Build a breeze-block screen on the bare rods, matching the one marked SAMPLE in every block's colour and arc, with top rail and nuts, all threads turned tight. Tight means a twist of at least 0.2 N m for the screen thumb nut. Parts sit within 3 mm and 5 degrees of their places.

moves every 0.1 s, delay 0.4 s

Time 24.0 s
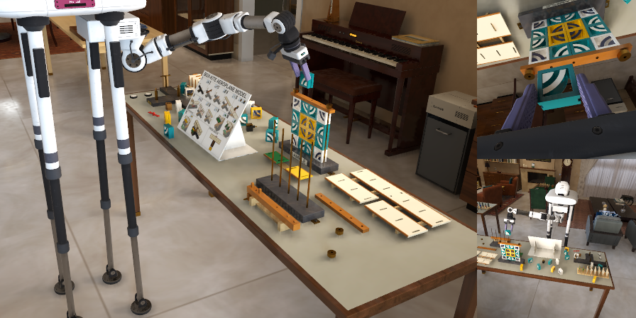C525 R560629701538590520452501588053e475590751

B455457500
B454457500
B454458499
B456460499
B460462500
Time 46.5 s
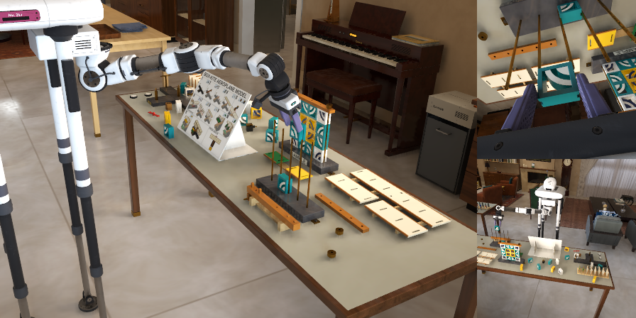C525 R546648625537591520452500588053e457602674

R500529500
R500538500
R501544500
R500546499
R500545499499500499500
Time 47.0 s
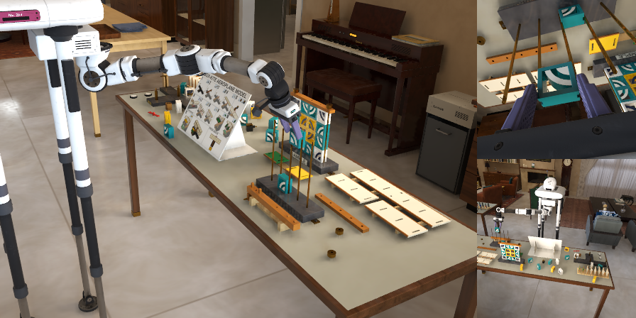C525 R545657625537591520452500588053e459606675

R500544499
R500536499
R501528499
R501521499
R500520499500500500500
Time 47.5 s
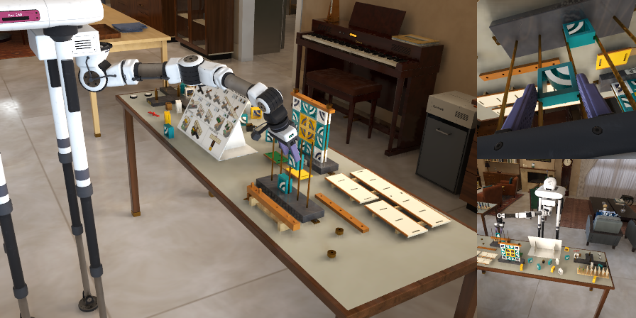C525 R545679625538591520452501588053e460617677

R500522500
R500522500
R500520500500500500500
R500515500501500500500
R500509500
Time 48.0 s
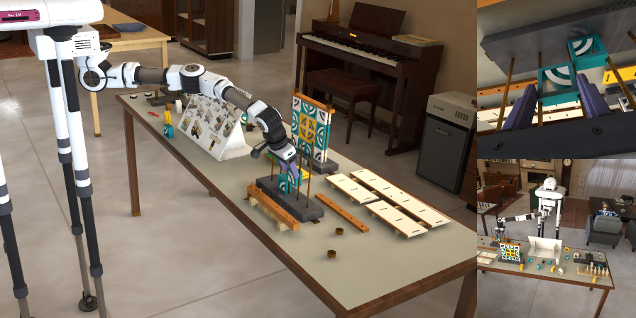C525 R545693624537591520452501588053e460623675

R500504500
R500500500
hold
hold
hold
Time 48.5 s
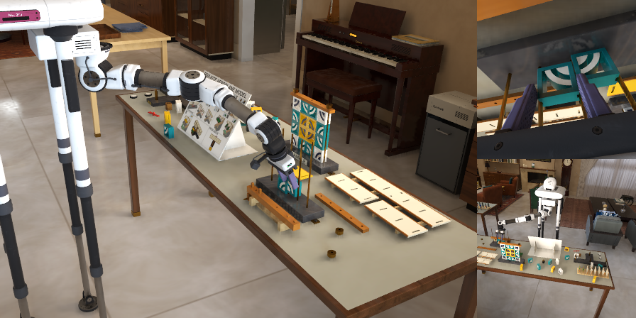C525 R545700624537591520452500588053e460627674

hold
R500499500
hold
hold
R500499500500500500517
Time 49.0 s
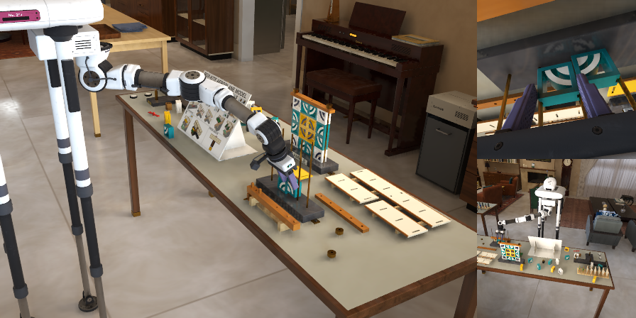C525 R545700624537591520452500588053e460627674

hold
hold
hold
hold
hold
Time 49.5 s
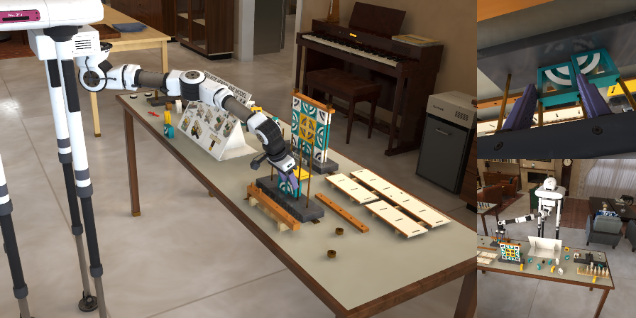C525 R545700624537591520452500588053e460627674

hold
hold
hold
R494492497500500500511
R488483494
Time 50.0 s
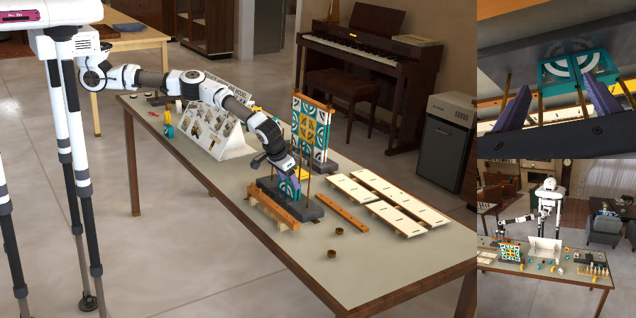C525 R545700624537591520452500588070e460627674

R487472493
R490466495
R494456496
R496448498
R497440499
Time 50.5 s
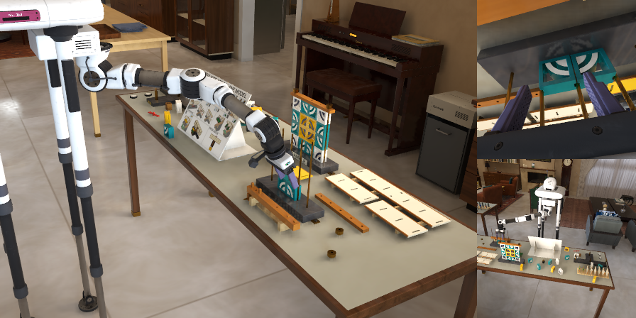C525 R542696623537591520452500588075e460623676

R498437502499498500500
R496437509496492499500
R494441520492484497500
R490453536487473495500e496476543
R486467548482464493500
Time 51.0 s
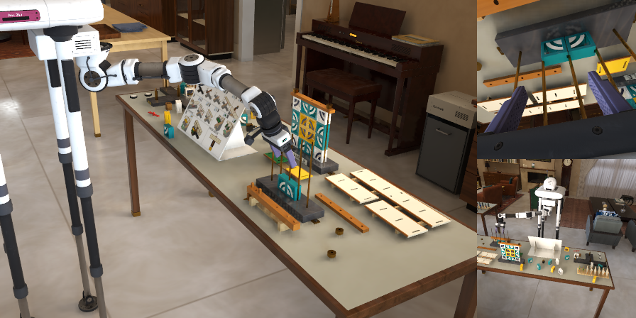C525 R539670621538590520452500588081e459608679

R485483556479457492500
R484494558478455492500
R483501558478454493500
R483502559478454493500
R483503559477454494500
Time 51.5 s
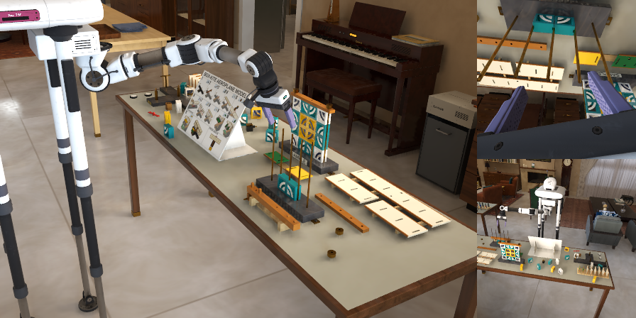C525 R534645640537591516418525551081e456597701

R483502559477455494500e474509558
R483502558477455495500
R483502558478454496500
R483502558478454497500
R483501557478455498500
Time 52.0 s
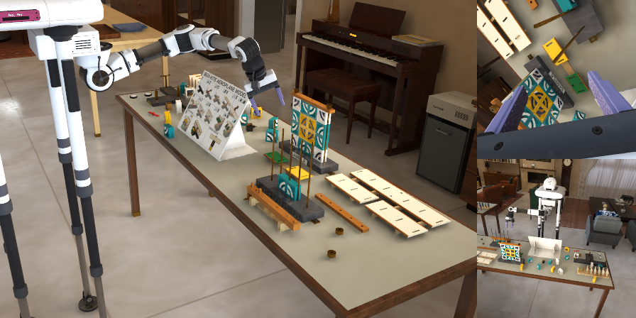C525 R526645667538592510412539474081e446597733

R485501552479459498500
R487501546482464499500
R490501533487473499500
R493500521492482500500
R496500512495490500500e493507507
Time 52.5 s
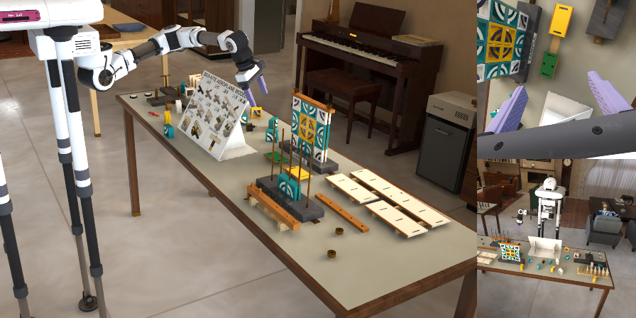C525 R518645695538592504464519409081e429603756

R498500509497493500500
R499501505498496500500
hold
hold
hold
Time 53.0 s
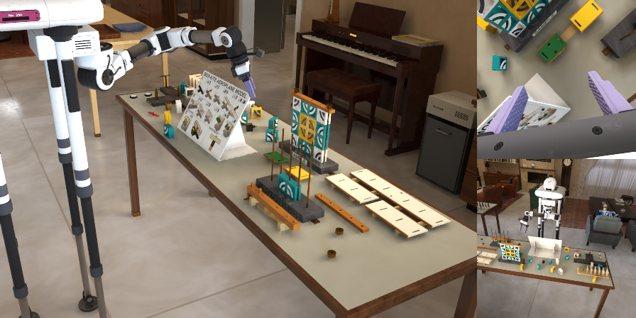C525 R514645709538592500499501400081e421606763

R500500501 B502502500
B506506500
R500500501 B513513500
B521521500
B528528500
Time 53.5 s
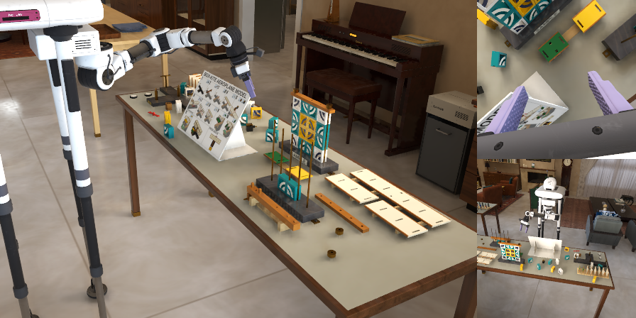C525 R514645710538592500502500400081e421607763

B534533500
B538537500
B541540499
B543542499
B544543500
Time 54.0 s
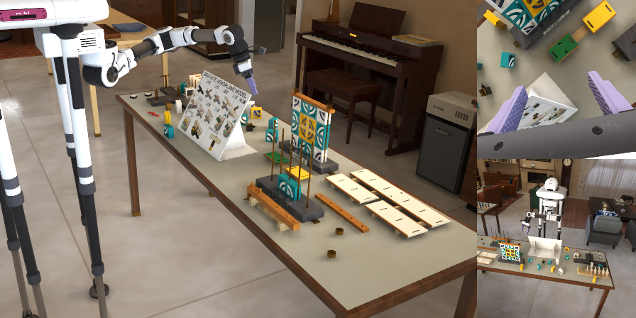C525 R517645722538592500502500400081e425607778

B543543500
B542542500
B539539500
B535534500
B529529500
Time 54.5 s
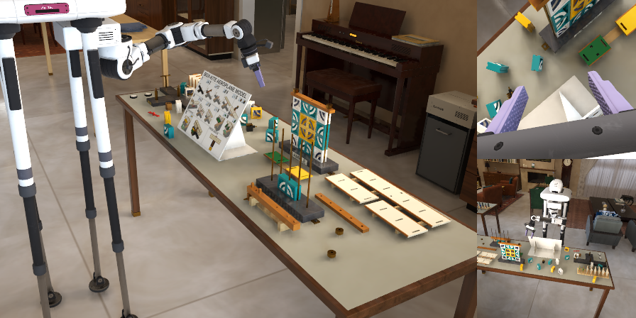C525 R526645750538592500502500400081e434607807

B523523500
B516516500
B509508500
hold
hold
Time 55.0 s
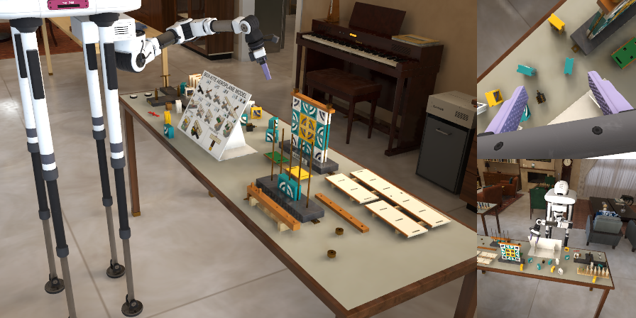C525 R533646775538592500502499400081e441607829

hold
hold
hold
hold
hold
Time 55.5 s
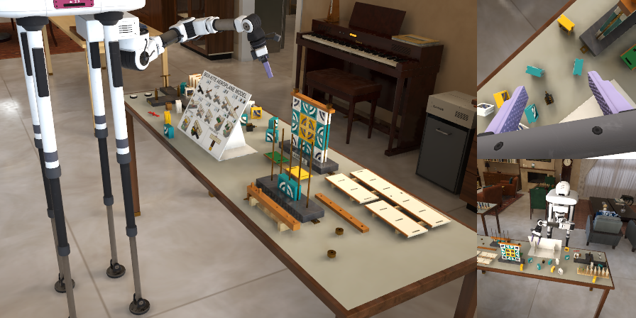C525 R534645778538592500502500400081e442607832

R498493506498495500500
R495488513495490500500
R492493523491483500500
R489505531488477500500
R487516539486471500500
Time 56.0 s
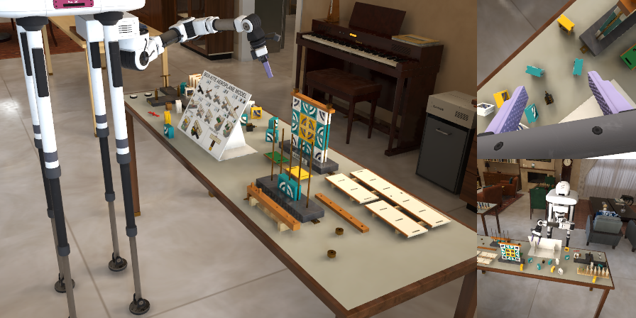C525 R534645779538592500502499400081e441606832

R486522543484467501500
R484527548482463501500
R482531553480460502500
R480533556479458503500
R480533557478457503500
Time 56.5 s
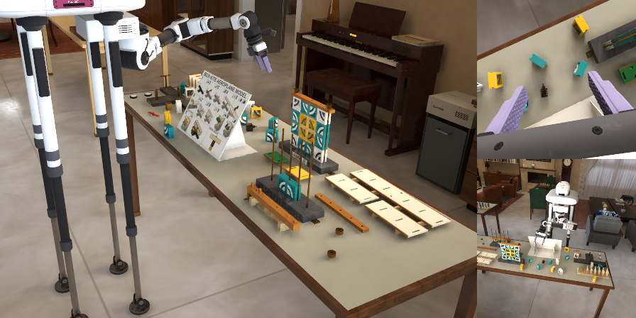C525 R529648796538592497544478413081e429612840

R481532557479457504500e466532508
R481532557479457504500
R480532556479458505500
R480532556479458506500
R481531555479458506500
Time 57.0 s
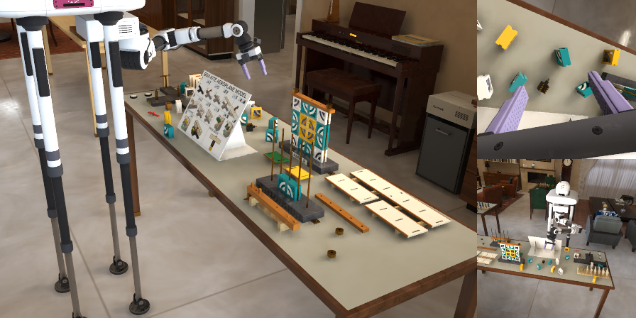C525 R519663823539592490589460477081e410627847

R482530553481460506500
R485527544484467505500
R489522534487474505500
R493519527489479504500
R495518523491481504500
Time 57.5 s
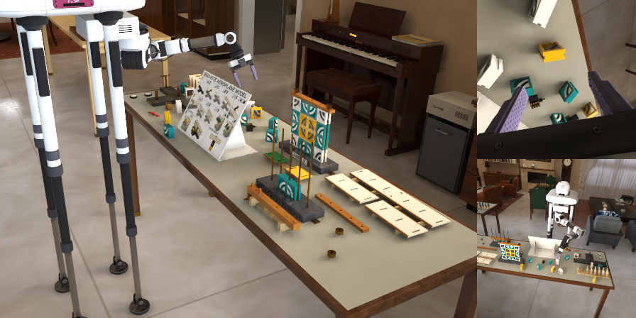C525 R511678848539591484583473549081e399638847

R497520520492483503500
R499521516493485503500
R503522509495490502500
R507520503498495501500
R506513500
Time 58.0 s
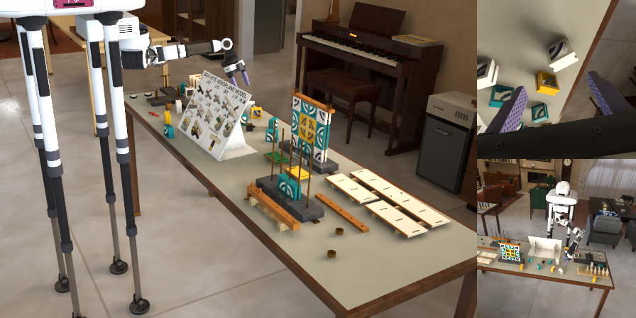C525 R506690865539590481554495584081e399643847

R502504500500499500500
hold
R500499500500500500500
hold
R503505497500499500487
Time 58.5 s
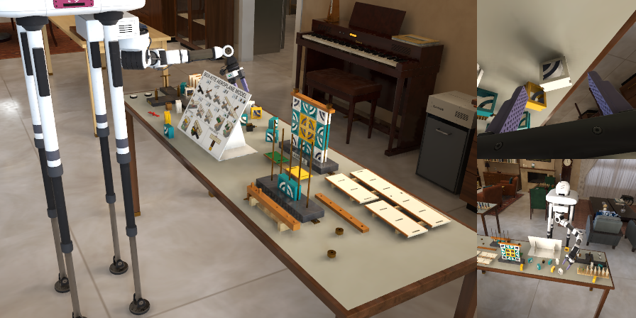C525 R508698868539590480545500589081e402646845

R506512493500497500500
R508519489500496500500
R509521489501495501500
R510520491
R510517494500498500500
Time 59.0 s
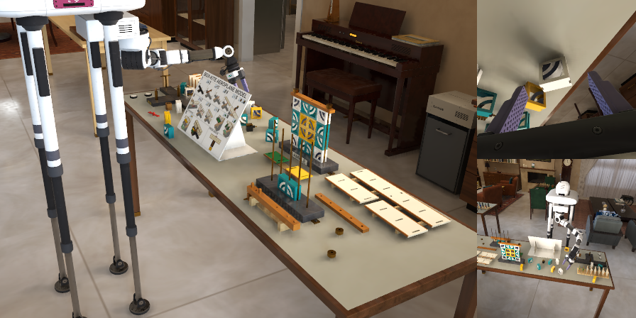C525 R509700866540590481543500590081e402647845

R507512497
R503506498
hold
R500500500
hold
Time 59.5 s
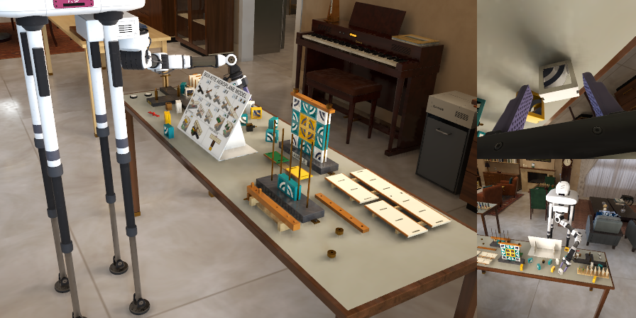C525 R513708862540590483539500592068e405651843

hold
hold
hold
R499500500
hold
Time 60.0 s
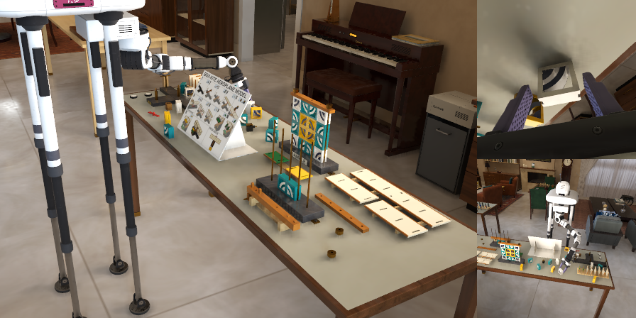C525 R514709862540590483539500592068e405651843

hold
hold
R500500500
R499500501500499500500
hold
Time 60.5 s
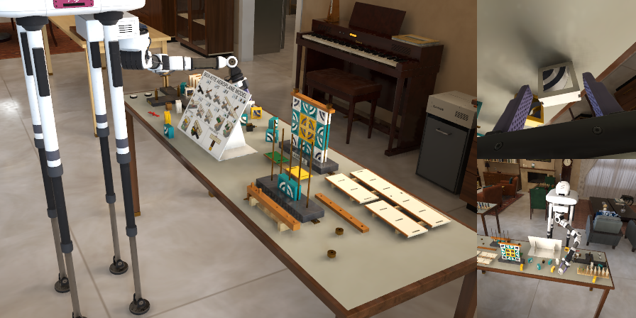C525 R513709862540590483539500592068e405651843

hold
hold
R501500499500500500460
R500500500500500500460
R500500500500500500460
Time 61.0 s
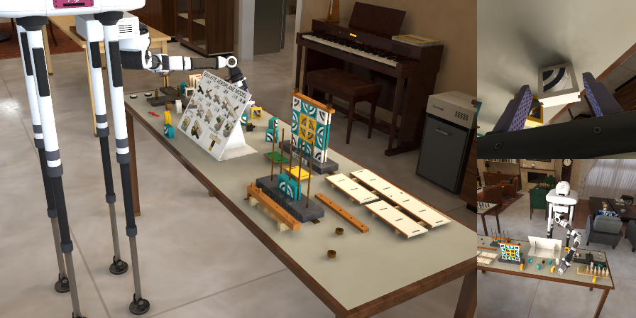C525 R513709862540590483538500593068e404651843

R500500500500500500460
R500500500500500500490
R500500500500500500490
R500500500500500500490
hold
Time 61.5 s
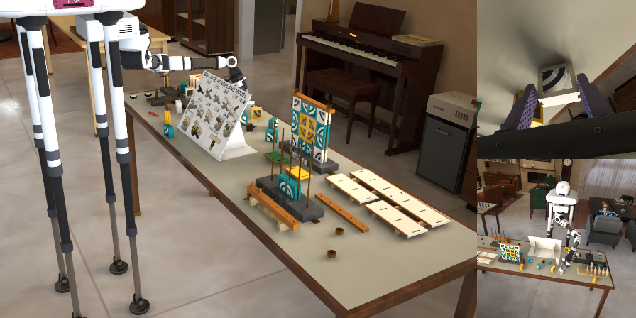C525 R513709862540590483538500593054e404651844

hold
hold
hold
R500488497501501500500
R501476494501502500500
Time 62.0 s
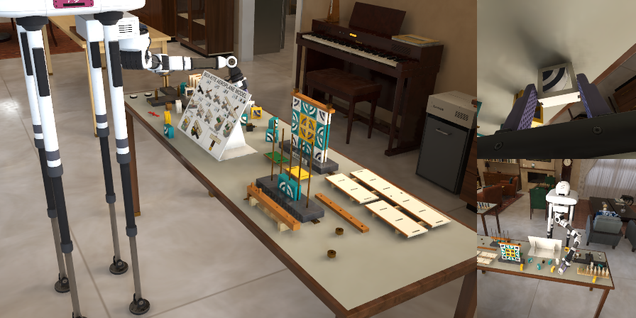C525 R513709862540590483538500593053e405651843

R501467489502504500500
R501467483502505501500e500488504
R502466478502507502500
R502465474502508502500
R503459468503511502500
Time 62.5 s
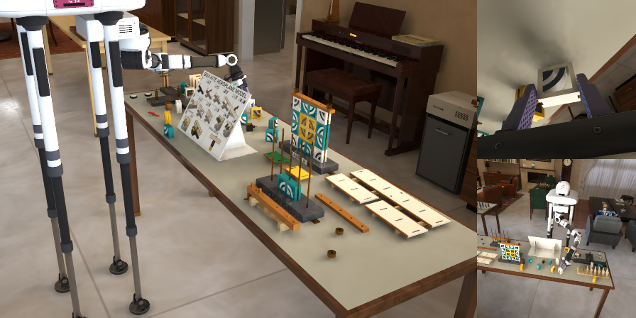C525 R513701860540590484540499591053e404648845

R503454462504513502500
R503450457505514503500
R503449456504514503500
R503447455504514503500
R503447456503515502500
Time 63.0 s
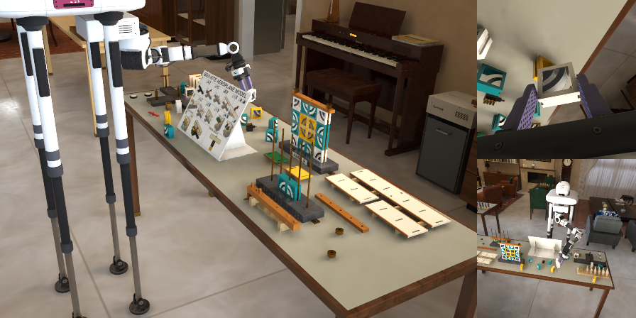C525 R514682846534592483555495584053e406638847

R503448455503515502500
R504449454503516503500
R504453450503517503500
R504458447503518503500
R504466442503519503500e534480484
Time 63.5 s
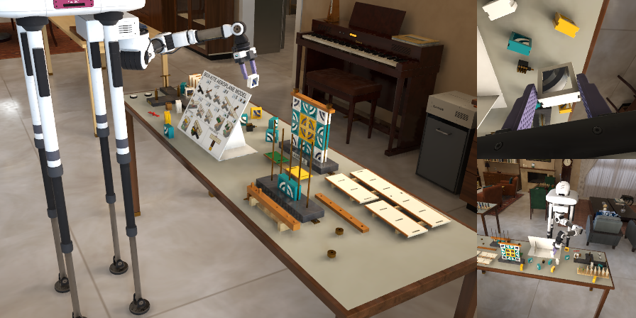C525 R515658826527595483572492569053e414622846

R504474438503521504500
R505484434502523504500
R505492433502523504500
R504497432501523504500
R504499432501523504500e536484469
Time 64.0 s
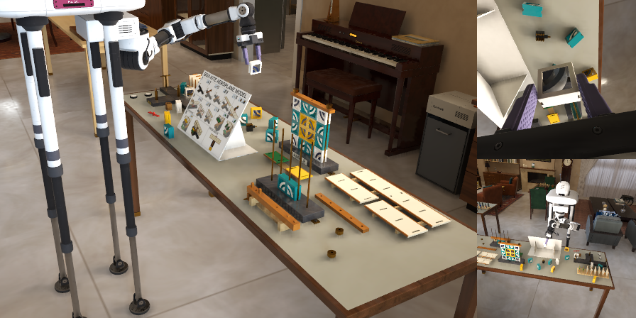C525 R517638799516597482590493543053e431609839

R505500432499523504500e536484465
R505499432499523503500e537490462
R504499432498524503500
R504499432498524503500
R505500432497523504500
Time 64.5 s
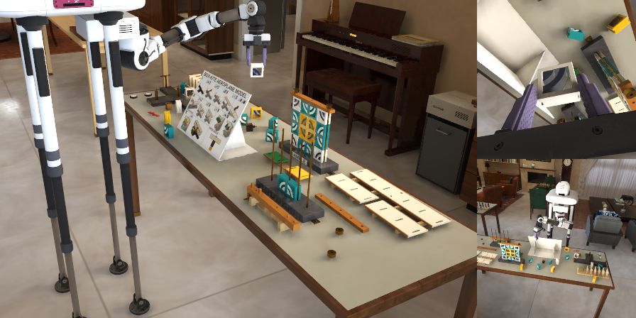C525 R520635765501598482600500503053e451601824

R505499432496523503500
R505500432495523503500
R504499432495523503500e524497440
R504499432495523503500e519495436
R504498432494522503500
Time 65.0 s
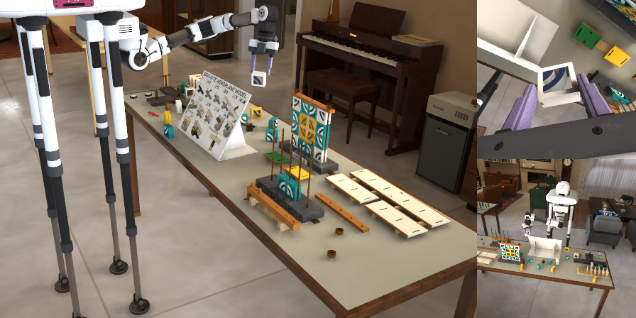C525 R522635731487597481593505462053e469601799

R504498434493522503500
R504498437493521503500
R503499448494517502500
R502499462495512501500
R502499478496507500500
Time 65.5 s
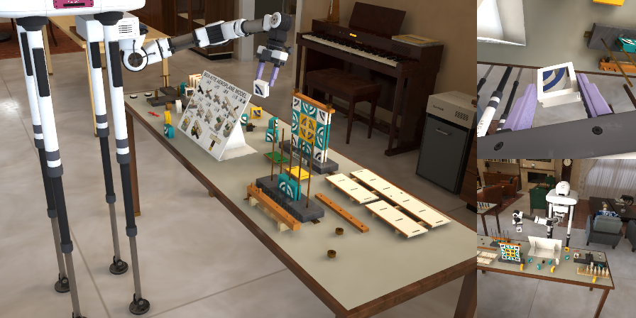C525 R524635697473594481570506429053e479601766

R502499486498504501500
R501500490499503501500
R500500490499503500500
hold
hold
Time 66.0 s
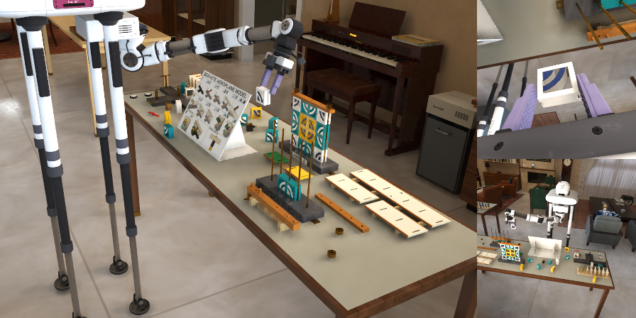C525 R525634676465592480551501414053e478602741

hold
hold
hold
B500497500
B500491500
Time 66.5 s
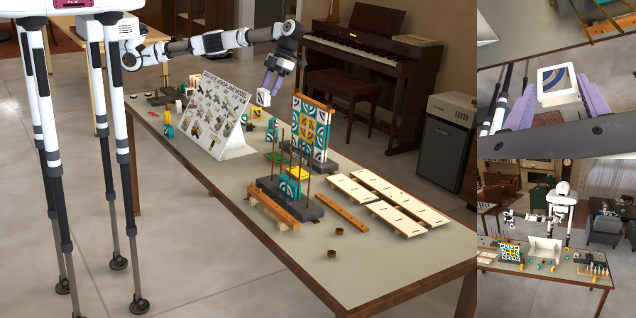C525 R526634673464591481548500412053e477602738

B500482500
R501500498500500501500 B500473501
B500466501
R500500499 B500462501
B500463500
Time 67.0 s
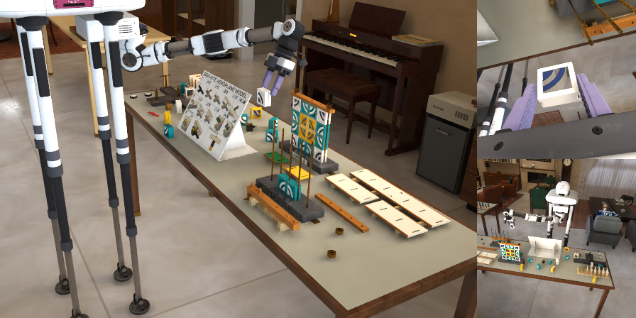C525 R527634672464591480548500412053e478602735

B500467501
B500475501
B500484500
hold
hold
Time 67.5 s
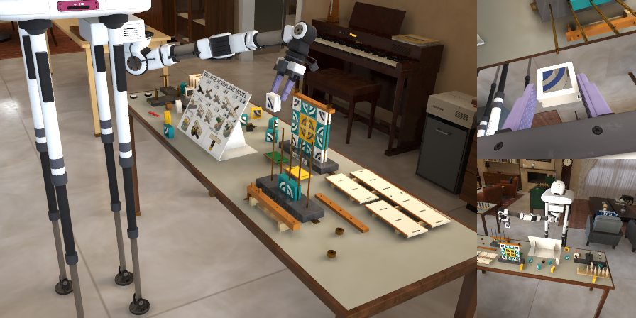C525 R535634656464591480548501412053e487602719

hold
hold
hold
hold
hold
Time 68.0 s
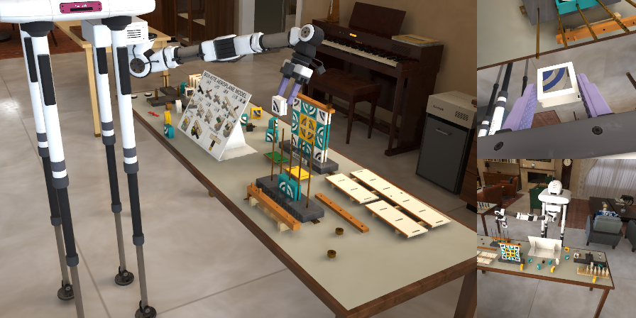C525 R538634652464591480548500412053e489602715

R500501500
R502506501
R503512502
R503516502
R502516501
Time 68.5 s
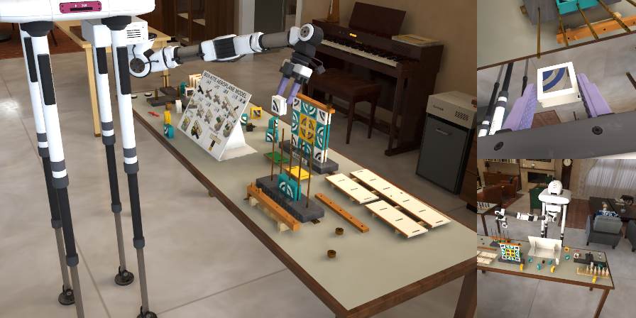C525 R538634652464591480548500412053e489602715

R501510500
hold
hold
hold
R499503500
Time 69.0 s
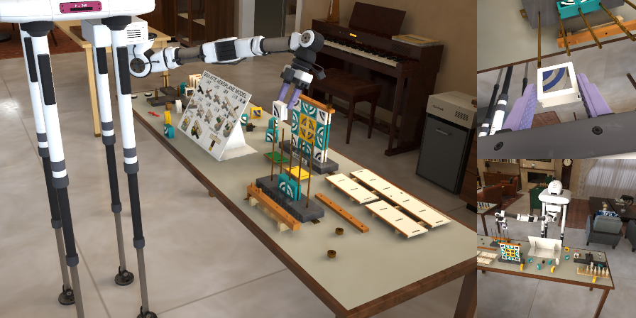C525 R539641652464591480548500412053e490605717

R499506500499499500500
R500508501
R500506501
R500506500
R500507500
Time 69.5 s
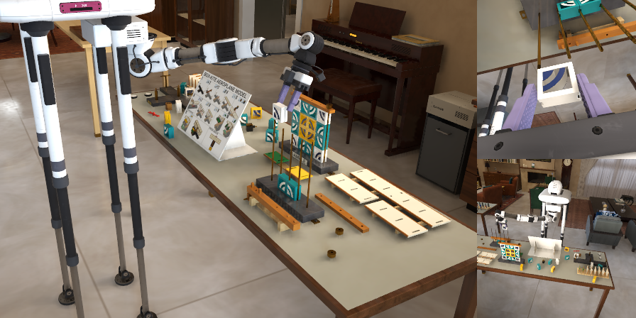C525 R539642652464591480548500412053e490606719

R500508500
R500507500
R500506499
R500504499
R500504500
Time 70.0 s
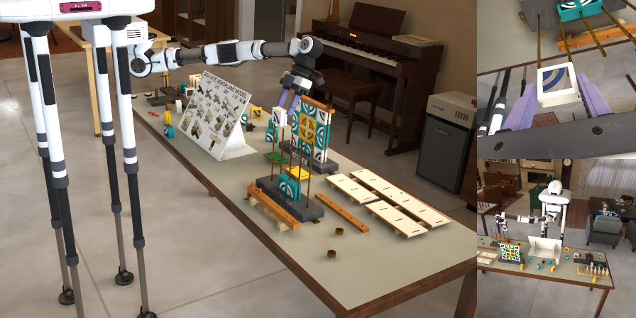C525 R539646653464591479549499413053e491608721

R500504500
hold
R500500500
hold
hold
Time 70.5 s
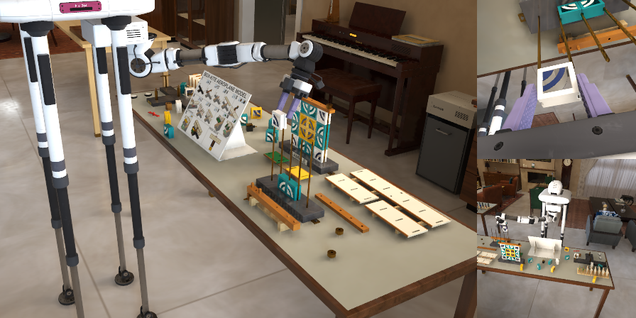C525 R539648653464591479549500413053e491609722

R500507500
R500514500
R500520501
R500522501
R500529501501500501500
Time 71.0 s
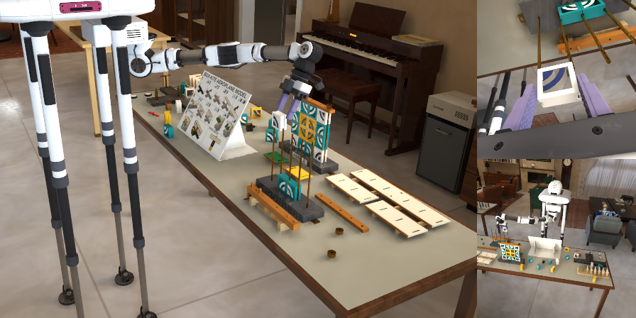C525 R539649653464591479549500413053e492610722

R500537500
R501544500
R501546501
R500546501
R500544501501500500500
